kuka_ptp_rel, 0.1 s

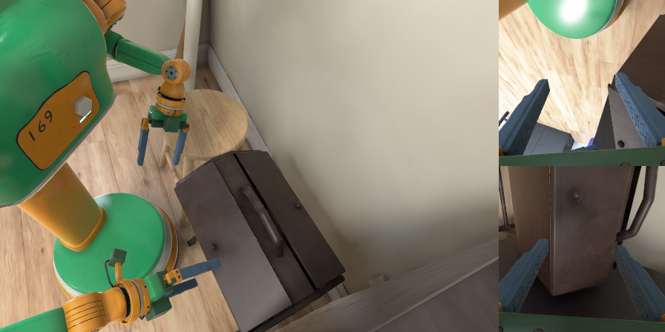R joints 9 48 -52 106 -139 17 -95, 366 -59 587, 54 63 -56, 36 43 83, 80. L joints -45 21 19 129 60 -89 -45, 143 156 570, 0 -54 -84, 69 61 -39, 80. Torso joints 589. Camera 428 -179 1245, -9 52 -85, 93 36 12

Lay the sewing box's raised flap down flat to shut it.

R: PTP_REL {A1 -0.24, A2 0.43, A3 0.67, A4 1.24, A5 -0.38, A6 1.29, A7 0.67}
L: GRIP(79.5)
